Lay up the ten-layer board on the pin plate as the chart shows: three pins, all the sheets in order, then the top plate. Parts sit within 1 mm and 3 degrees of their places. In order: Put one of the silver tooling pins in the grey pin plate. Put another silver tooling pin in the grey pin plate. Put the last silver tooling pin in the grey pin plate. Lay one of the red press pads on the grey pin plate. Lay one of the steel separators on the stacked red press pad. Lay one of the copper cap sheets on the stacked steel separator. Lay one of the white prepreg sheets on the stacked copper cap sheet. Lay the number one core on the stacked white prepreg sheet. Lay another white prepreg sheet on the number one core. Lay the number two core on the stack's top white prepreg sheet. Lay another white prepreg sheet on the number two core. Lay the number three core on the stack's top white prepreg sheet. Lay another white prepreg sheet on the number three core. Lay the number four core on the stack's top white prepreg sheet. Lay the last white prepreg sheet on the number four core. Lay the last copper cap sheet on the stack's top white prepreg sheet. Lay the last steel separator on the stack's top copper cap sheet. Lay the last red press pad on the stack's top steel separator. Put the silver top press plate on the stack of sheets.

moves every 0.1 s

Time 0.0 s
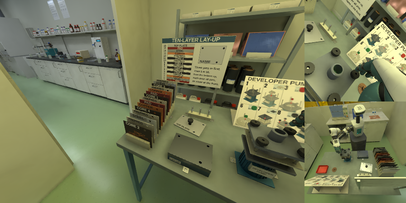C531 R611564302500600500519500598096t515488623i521606624m504606625r487607622l472604602e621581235 E511521

R498498500
R498496499
R499492499e500494496
R499487498501500500500e500489495
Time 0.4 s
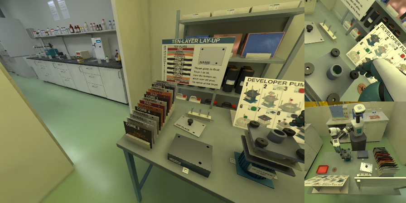C530 R611564303500600500519500598096t515488623i521606624m504606625r487607622l472604602e621582236 E511521

R498480497e499485495
R497473495502500499500e498480496
R497463494503500499500e499473496
R497460493503500499500e500471494
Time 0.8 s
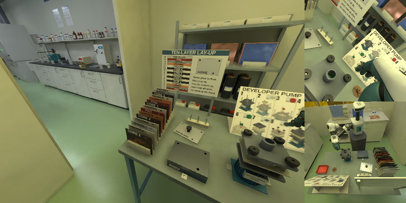C528 R612561305501600504519496598096t515488623i521606624m504606625r487607622l472604602e621583241 E511521

R497460493503500499500e501470493
R497463493503500499500e501471492
R497466494e501472492
R497468495502500500500e501473492
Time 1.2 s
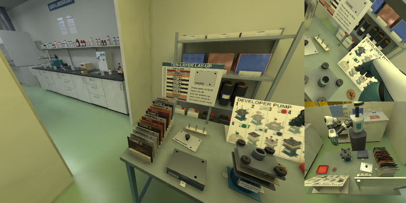C526 R613557308501600508519492598096t515488623i521606624m504606625r487607622l472604602e621582244 E511521

R497466495502500499500e501473493
R497466495502500499500e501472492
R497467495e501473492
R497469495501500500500e501473492
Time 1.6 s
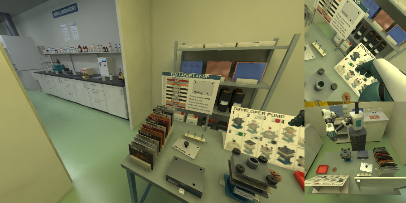C524 R613555310502599511518489598096t515488623i521606624m504606625r487607622l472604602e622582247 E511521

R498469496501500499500e501474492
R498467496501501499500e501473493
R497469496501501500500e502473493
R497469497501500500500e502474493
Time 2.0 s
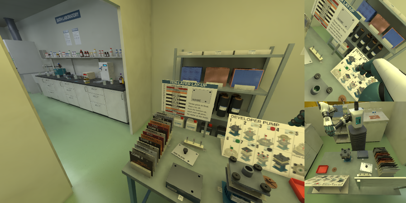C523 R613553311502599514519486597096t515488623i521606624m504606625r487607622l472604602e622581249 E511521

R497470497e501474493
R498471498500500499500e502475493
R498472498500501499500e502475493
R498472498e502475493
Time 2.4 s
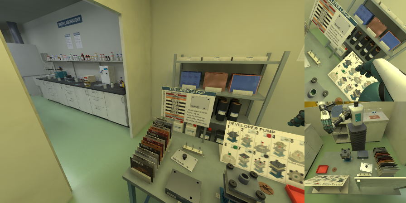C522 R613552312502599515519484597096t515488623i521606624m504606625r487607622l472604602e622581251 E511521

R497473499500500500500e502475493
R498477499e502477493
R498482500e503480488
R498488500e504486489
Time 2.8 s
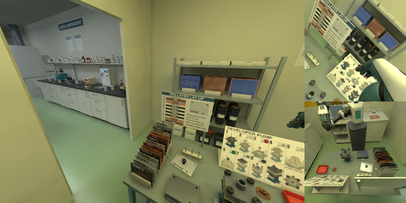C521 R614553313502599515519485597096t515488623i521606624m504606625r487607622l472604602e622581251 E511521

R498492500e503492493
Re502498496
hold
R498496501
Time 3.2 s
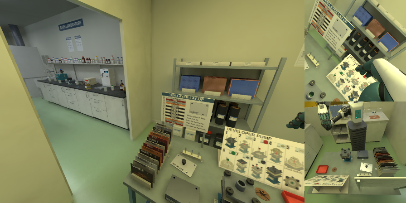C521 R614553313502599515519485597096t515488623i521606624m504606625r487607622l472604602e623580250 E511521

hold
hold
B501502504
B502506514
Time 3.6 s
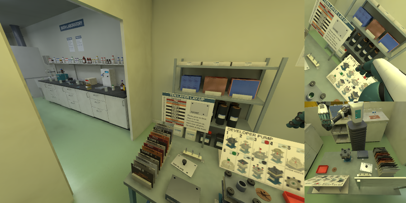C521 R613552313502599515519484597096t515488623i521606624m504606625r487607622l472604602e622580251 E511521

B504511528
R495497503500500499500 B506517542
B507523554
B508527564
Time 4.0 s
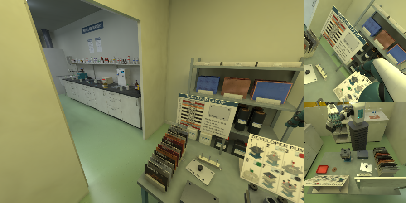C521 R612552313503599516518483597096t515488623i521606624m504606625r487607622l472604602e622581249 E511521

B509529570
B509530573
B509530574
B509530572
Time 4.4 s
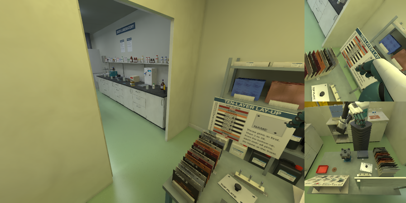C521 R613552313503599515519485597096t515488623i521606624m504606625r487607622l472604602e624580247 E511521

B508528566
R498497500 B507524558
B506519547
B505515536
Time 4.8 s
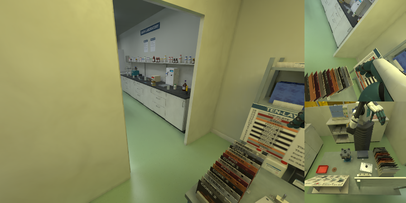C521 R614552313503599515519485597096t515488623i521606624m504606625r487607622l472604602e624580247 E511521

B503509522
hold
hold
B500500500
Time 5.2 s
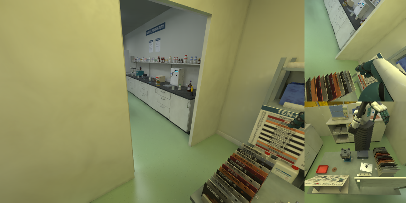C521 R614552313503599515519484597096t515488623i521606624m504606625r487607622l472604602e623580249 E511521

E490504
E466513
E433526
E400539
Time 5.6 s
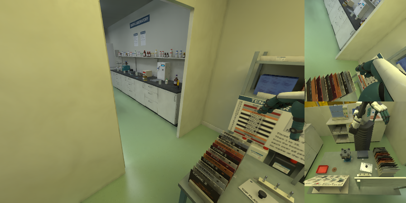C525 R597551331500599516502484599096t515488623i521606624m504606625r487607622l472604602e617579271 E502525

E374550
E359556
E357556
R498498499 E368552
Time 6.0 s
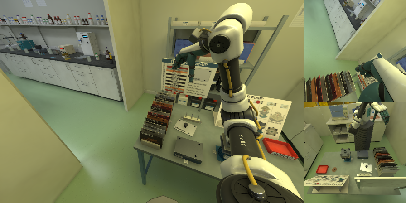C538 R524546368491599513447484583096t515488623i521606624m504606625r487607622l472604602e573574329 E468538

E391543
E423530
hold
hold
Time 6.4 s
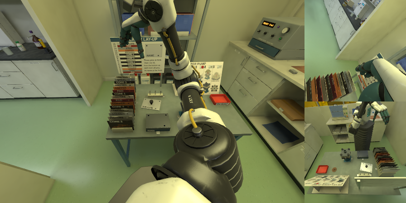C546 R479543369488599510423484562096t515488623i521606624m504606625r487607622l472604602e538571348 E449546

hold
hold
hold
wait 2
R502512516499505499500t500510501i500490501m500489500r500489500l500492504
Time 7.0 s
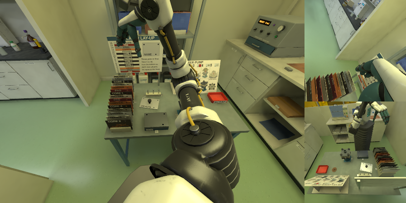C546 R477544370488599510423484561096t515488623i521605624m504606625r487606622l472604602e537571349 E448546

R504526533499509497500t500512501i500488501m500488500r500488500l500491505
R507532541499511497500t500513501i500487500m500488500r500489500
R508532540499511498500t500512500i500489500m500488500r500488500l501493503
R509533539500512498500t500512500i500488500m500488500r500488500l501491503
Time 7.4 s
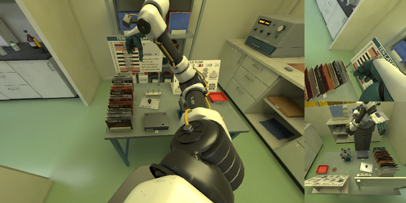C546 R481558387493599509433489573068t515505625i521588625m504589625r488589622l472593608e546575346 E448546

R509533537500511498500t500512500i500488500m500488500r500488500l500490502
R509533536500511498500t500511500i500488500m500488500r500488500l500487501
R511534536500511499500t500510500i500488500m500488500r500488500l500489500
R512535535501510499500t500509500i500488500m500488500r500488500l500490500
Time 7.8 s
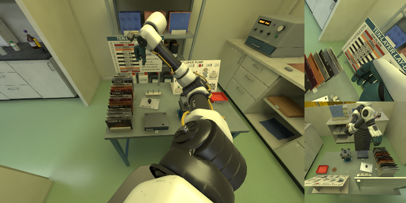C546 R486574403497600509445491583040t515519625i521572625m504573625r488574622l473578610e551579343 E448546

R515536534501510499500t500509500i500495500m500489500r500490500l500489500
R515537532501510499500t500509500i500495500m500495500r500495500l500491500
R516537531501510500500t500503500i500497500m500497500r500497500l500496500
R517537529502510500500t500501500i500499500l500498500
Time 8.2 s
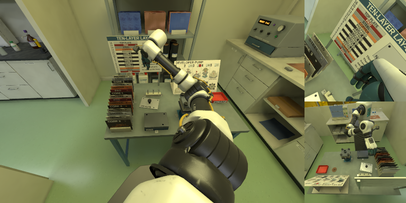C546 R493590418499600510458491590024t515527625i521566625m504566626r488566622l472568610e553583340 E448546

R519538528502510500500t500506498i500496499m500497499
R519538526502510501500t500501500i500499500m500499500
R520539525502510501500t500507498i500496499m500498499
R521540523502509501500t501511497i500494498m500497499
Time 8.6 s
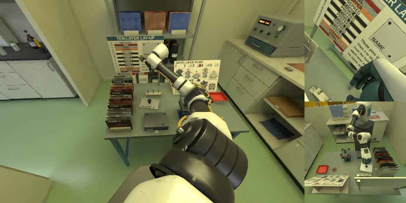C546 R502608430499599512472489595017t515531623i521563625m504563625r488566622l472567610e553588338 E448546

R521542521502509501500t500499500i500501500m500501500
R521542520503509501500t500495502
R520544518503509501500
R518544514503509501500
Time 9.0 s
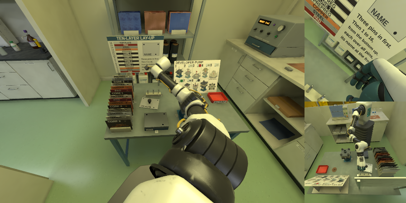C546 R511627439500599515485485598021t515529624i521564625m504565625r488566622l472567610e550595335 E448546

R515545510503508501500
R509541505503506501500
R504533502502505502500
R501518500
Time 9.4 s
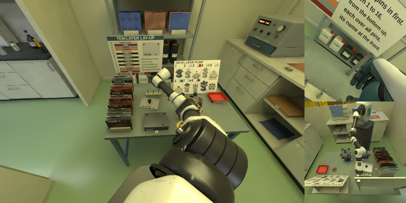C546 R515644442499598517494483598021t515529625i521564625m504565625r488566622l472567610e545602332 E448546

R500504498
hold
R500498498
R500500499
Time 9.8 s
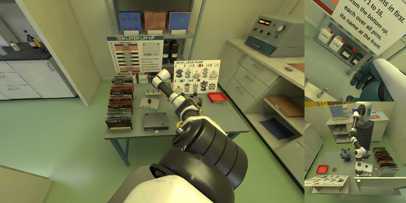C546 R515644442499598518494482598021t515529625i521564625m504565625r488566622l472567610e544603332 E448546

R500513499
R501527498500501500500
R500530498
R500525498
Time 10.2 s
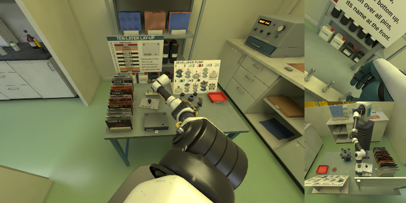C546 R515655442499598517495482598021t515529625i521565625m504565625r488566622l472567610e540605331 E448546

R500519498
R500514498
R500507498
hold
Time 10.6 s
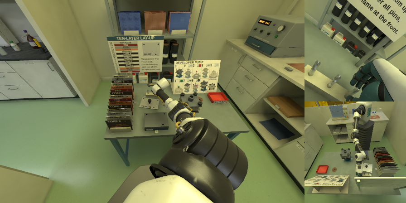C546 R515661442499598518495482598021t515529625i521564625m504565625r488566622l472567610e536607331 E448546

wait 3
R500497498
R500495497
hold
hold
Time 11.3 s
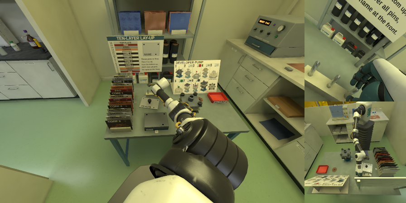C546 R515660441499598518495482598021t515529625i521565625m504565625r488566622l472567610e537607331 E448546

hold
Rt500506500i500496500m500495500r500494500l500494500
hold
Rt500506500i500496500m500495500r500494500l500494500
Rt500505500i500496500m500495500r500494500l500494500
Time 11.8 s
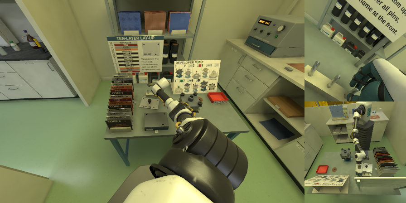C546 R515660441499598518495482598011t515534625i521561625m504560625r488560622l472561610e537607331 E448546

Rt500505500i500496500m500495500r500494500l500494500
Rt500505500i500496500m500495500r500494500l500494500
Rt500502500i500496500m500497500r500495500l501495499
Rt499500499i500496500m500500499
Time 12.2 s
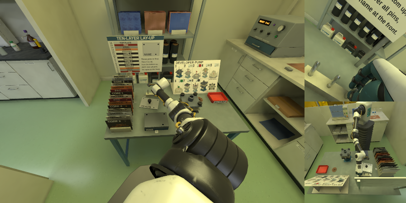C546 R515660441499598518495482598004t516538625i521556625m504556626r487553622l472554610e537607331 E448546

Ri500495500
Rt500506498i500499499m500498499r500498499l500499500
Rt501511498i500499499m500496500
Rt501512497i500499499m500496499r500499500
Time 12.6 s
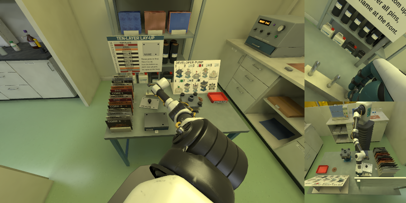C546 R515660441499598518495482598001t515539624i521554625m504557626r487550621l473552609e537607330 E448546

R500494498i500497499m500495498
R500489498t500508497m501494497
R500482498501500499500i499496498
R500477497501501499500
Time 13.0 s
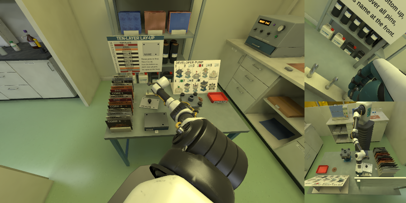C546 R515657441499598518494482598000t516541624i521554625m504556626r487550622l473552609e539606330 E448546

R498473493501503499500
R493473483501505497500
R488477471501506496500t499509497m500494497
R484485459501508495500t499510497i500496499m500493497
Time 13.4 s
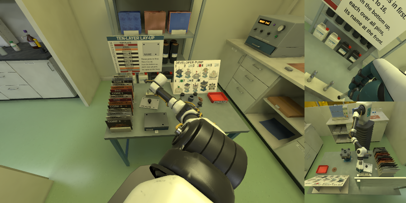C546 R513647435504598520500480598000t516541624i521554625m504556626r487550622l473552609e546607328 E448546

R483493451501509496500
R485499447501508497500
R490500447501508498500
R494501446501509499500
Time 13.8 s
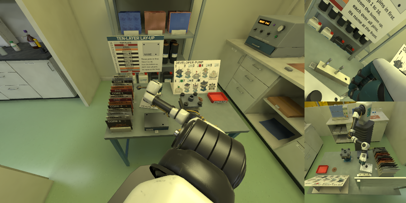C546 R507645414511597521511477597000t516542624i521553625m503556626r487550622l473552609e552614319 E448546

R497500446500509500500t500511496m501495498
R500500447500509500500
R504499447500509501500
R507499447499509502500
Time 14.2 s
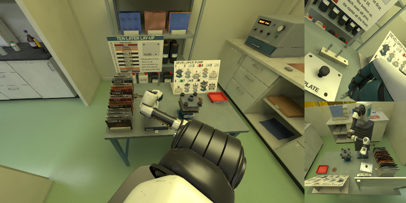C546 R508645391513597521524476594000t516542624i521554625m503557626r487550622l473552609e557619308 E448546

R510499447499510502500
R513499448499510503500
R514499450499510503500
R515500452498511503500
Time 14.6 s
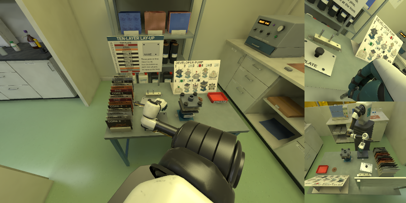C546 R513645369512597519539478589000t516542624i521554625m503557626r487550622l473552609e564622295 E448546

R515500457498510503500
R513501465498508503500
R509501475498506502500
R504500488
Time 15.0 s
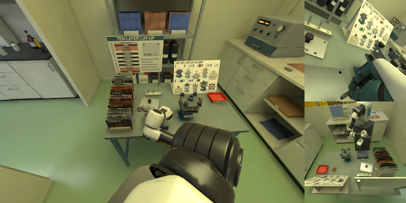C546 R519645354509598516550481584000t516542624i521554625m503557626r487550622l473552609e568622285 E448546

hold
hold
hold
hold
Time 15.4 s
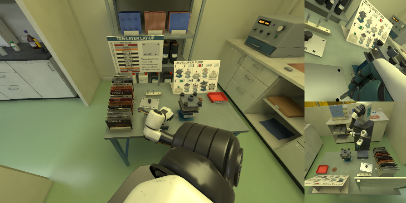C546 R519646354509598515551482584000t516542624i521554625m503557626r487550622l473552609e569622284 E448546

hold
R497500500
R496501500
hold
hold
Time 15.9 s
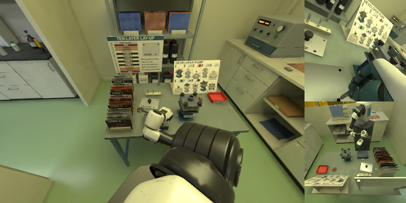C546 R519646354509598515551482584000t516542624i521554625m503557626r487550622l473552609e567623284 E448546

hold
R497502499500500495500
R495506498500500491500
R494507498
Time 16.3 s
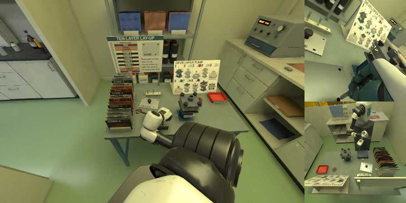C546 R518648353516598515550479584000t516542624i521554625m503557626r487550622l473552609e561627280 E448546

R496507499
R499508500
R500510500
R500510499
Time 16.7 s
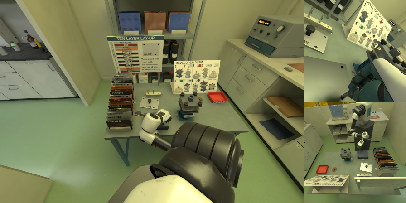C546 R518652354517597515549478584000t516542624i521554625m503557626r487550622l473552609e559629277 E448546

R499509499
R498505499
hold
hold
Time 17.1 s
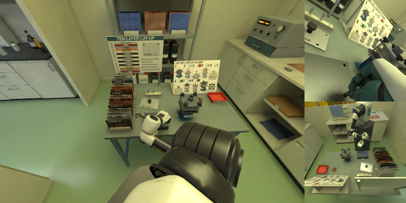C546 R518654353517597515549478584000t516543624i521554625m503557626r487550622l473552609e559629276 E448546

R499500500500500499500
hold
hold
Ri499496498
Rt500504498i499499499m501497498r500503500l499503501
